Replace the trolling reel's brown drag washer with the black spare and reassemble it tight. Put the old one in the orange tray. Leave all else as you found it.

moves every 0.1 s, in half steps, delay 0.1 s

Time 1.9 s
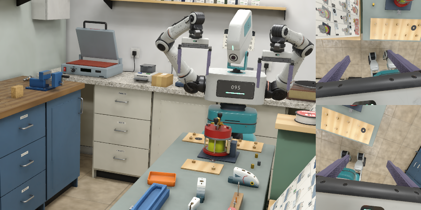C514 R549591793500600500401500514128e513559849 L641599765500600500401500513128e689552820

hold
R500496500 L500496500
R500486500e500486500 L500486500e500486500
R500472500e500470500 L500474500e500470500
R500460500e500460500 L500462500e500460500
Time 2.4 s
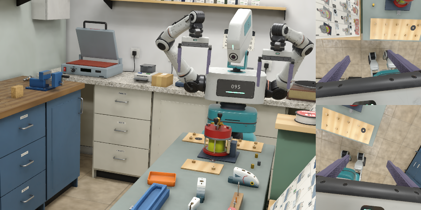C514 R549588793500600500401500513128e513557849 L641596765500600500401500513128e688551820

R500452500e503456499 L500452500e498458499
R500450500e506456499 L500448500e496458499
R500456500e503458499 L500456500e497460501
R500460500e500460500 L500460500e500460500
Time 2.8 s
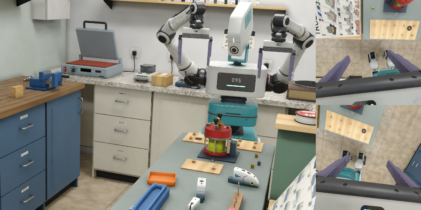C514 R549578793500600500401500513128e514548849 L641586765500600500401500513128e688542820

R500462500e500460500 L500460500e501460498
R500462500e500460500 L500460500e500460500
R500460500e500460500 L500462500e500460500
R500458500e500460500 L500460500e500460500
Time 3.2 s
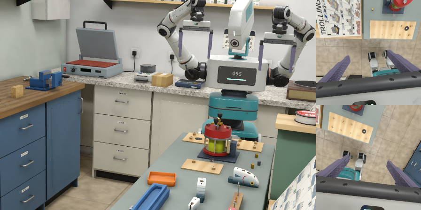C514 R549569793500600500401500514128e514539849 L641577765500600500401500513128e688533820

R500460500e500460500 L500460500e500460500
R500462500e498462499 L500462500e500460500
R500462500e498462499 L500462500e500460500
R500464500e497462501 L500464500e503460499
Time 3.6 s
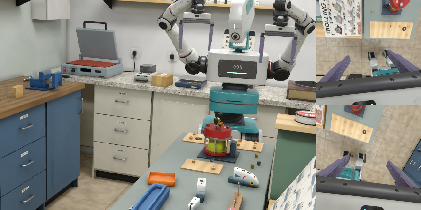C514 R549561793500600500401500513128e514530849 L641569765500600500401500513128e688524820

R500474500e493464503 L500472500e506460499
R500486500e494478501 L500486500e504476501
R500496500
hold
